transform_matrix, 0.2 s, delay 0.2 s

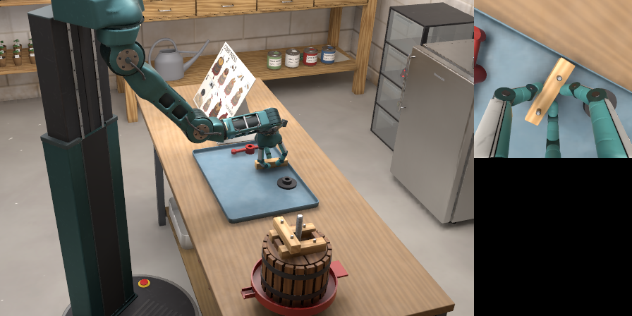R 329 477 37, 10 18 -98, 72 -69 -6, 29, tips 0 -27 153, 18 10 150, -18 10 150. Base. Camera 1106 -1163 1143, -42 75 -52, 86 50 2
matrix: 0.684 0.723 0.097 0.329 0.702 -0.689 0.180 0.477 0.197 -0.055 -0.979 0.037; gripper: 0.029; thumb: 0.000 -0.027 0.153; index: 0.018 0.010 0.150; middle: -0.018 0.010 0.150
base: 0.000 0.000 0.000

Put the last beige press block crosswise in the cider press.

matrix: 0.707 0.699 0.108 0.342 0.675 -0.712 0.194 0.463 0.212 -0.064 -0.975 0.105; gripper: 0.014; thumb: 0.000 -0.014 0.148; index: 0.017 0.004 0.148; middle: -0.016 0.002 0.148
